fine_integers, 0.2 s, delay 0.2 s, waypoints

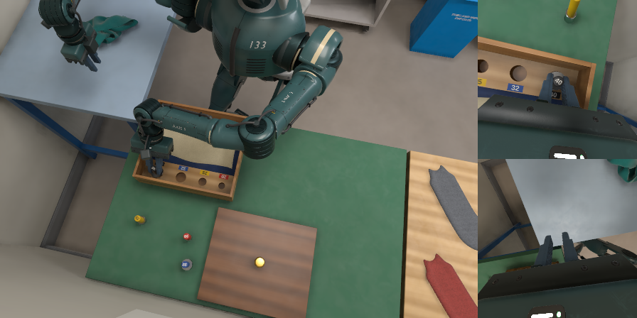R 357 -379 153, 0 0 -100, -94 -34 0, 20. L 521 -56 49, 47 17 -87, 33 -94 0, 17. Base. Camera 620 315 961, -27 -17 -95, -53 85 0
35718,-37854,15298,25719,-18000,24,2019,52128,-5637,4851,-29123,-4956,-7723,1718,0,0,0

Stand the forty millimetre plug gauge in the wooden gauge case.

35717,-37854,15296,25610,-18105,105,2019,52132,-5637,4851,-29101,-5010,-7727,3018,-11,8,0
